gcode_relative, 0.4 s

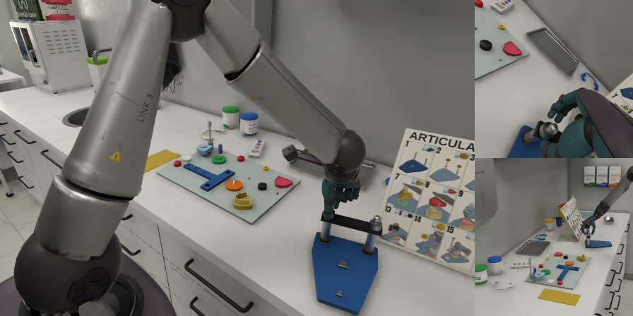R 560 -149 114, -1 -1 -100, 98 19 -1, 35, tips 15 22 124, 24 71 125, 6 72 125, -10 41 65, -21 39 59. Base. Camera -3 -321 549, 68 56 -48, 63 -78 -1

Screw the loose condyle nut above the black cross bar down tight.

G91 G1 X0.2 Y-0.1 Z-3.3 A0.1 B0.0 C45.2 S26.3
M100 (thumb) -0.2 4.4 0.1
M100 (index) 0.0 -4.7 0.0
M100 (middle) 0.0 -5.0 0.0
